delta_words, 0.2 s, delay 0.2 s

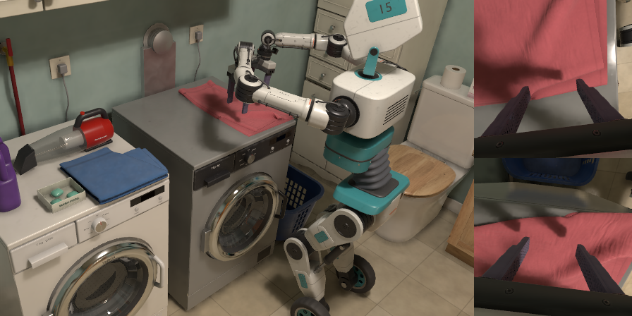R 169 1024 2080, -13 98 -12, 67 0 -75, 86. L 86 1001 1901, -4 100 5, 66 7 -75, 86. Base. Camera 1937, 5 56 83, 100 -8 0

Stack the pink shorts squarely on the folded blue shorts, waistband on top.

R left 1 down 12 away 1 L left 37 down 25 away 44 tipnear 2 tipright 1 B500500500
